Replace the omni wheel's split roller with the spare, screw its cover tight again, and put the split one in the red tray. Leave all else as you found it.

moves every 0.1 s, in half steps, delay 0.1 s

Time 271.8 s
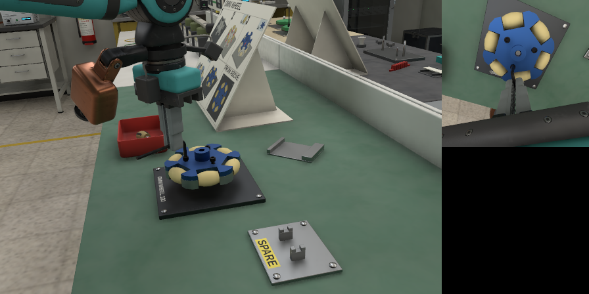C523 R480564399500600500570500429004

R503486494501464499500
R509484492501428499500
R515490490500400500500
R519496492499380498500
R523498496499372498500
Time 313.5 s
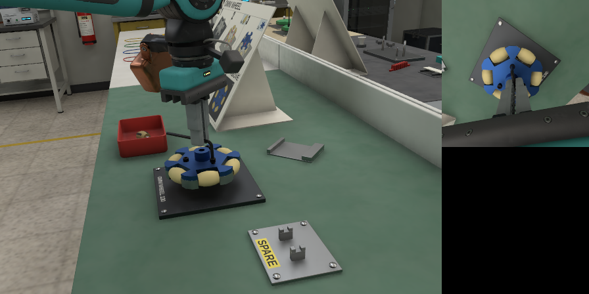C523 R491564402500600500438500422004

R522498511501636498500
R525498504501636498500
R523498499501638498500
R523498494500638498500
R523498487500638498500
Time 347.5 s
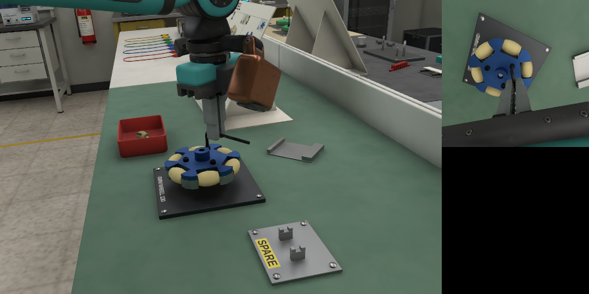C523 R497564406501600500573499568004

R473498490499634502500
R471498495499632502500
R471498501500630502500
R472498505502630502500
R475498510500626502500
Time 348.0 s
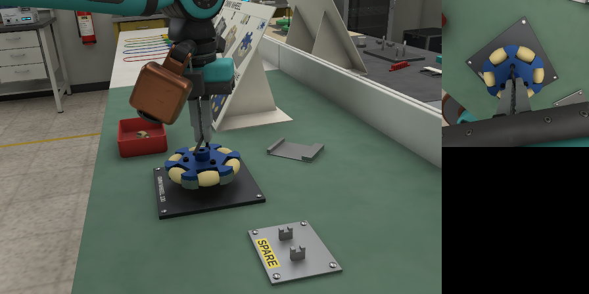C523 R491564405501600500597499474004

R482498509501592502500
R490498506501550502500
R496498501503516503500
hold
hold
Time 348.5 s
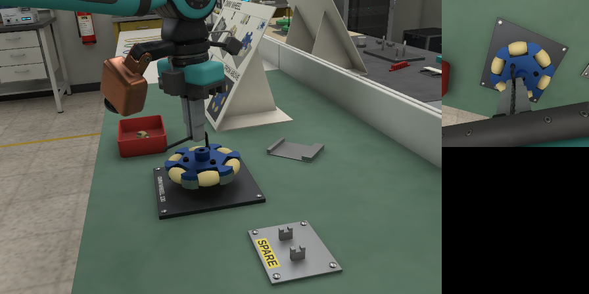C523 R489564407500600500571500430004

R501492496500484500500
R506486494500464500500
R510484490500430500500
R515490490499402498500
R521496491501380497500
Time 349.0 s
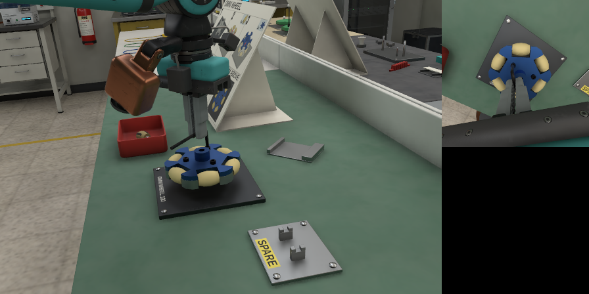C523 R490563406499600501588501452004

R524498496501370497500
R525496500500368498500
R524496505500368498500
R521496510500366498500
R518498514501366498500
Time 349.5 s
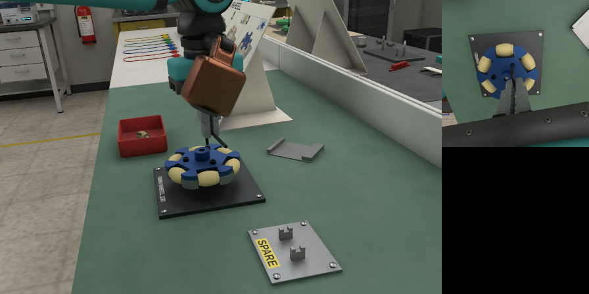C523 R496563406500600500589500546004

R514498519501366498500
R511498523501364499500
R506496524502362499500
R501496525502360499500
R496498525502360500500
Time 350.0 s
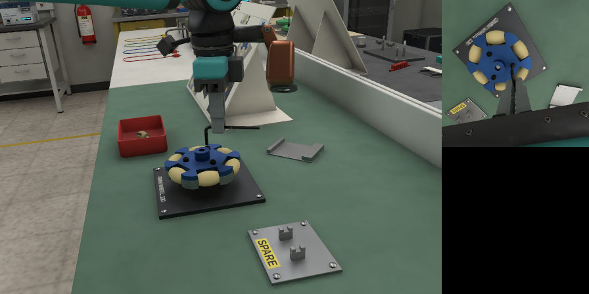C523 R499563410500600500506500600004

R489498523502360498500
R483498522501362498500
R479496518501362498500
R474496515500360500500
R473498508501362502500
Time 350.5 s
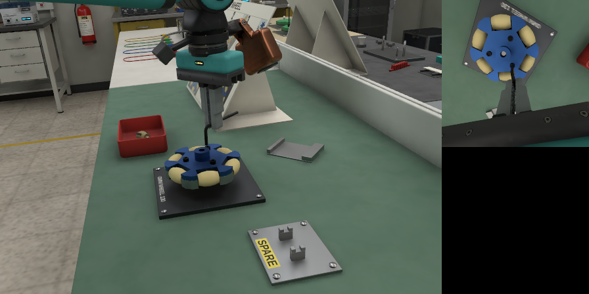C523 R496563416500600500416500554004

R472498503501364502500
R472498497502366500500
R474498491502366500500
R476496488500366500500
R479496483500366500500
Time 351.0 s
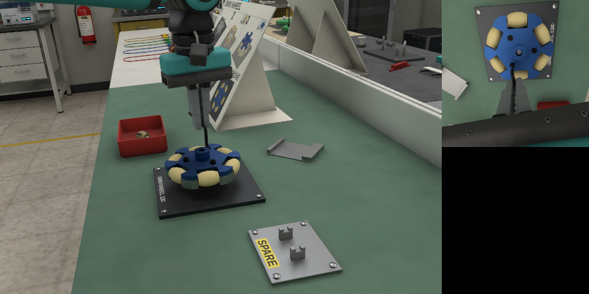C523 R490563416500600501411501455004

R482498479500372500500
R487498479500388500500
R492500484500412500500
R495500489498440501500
R498504494498466501500
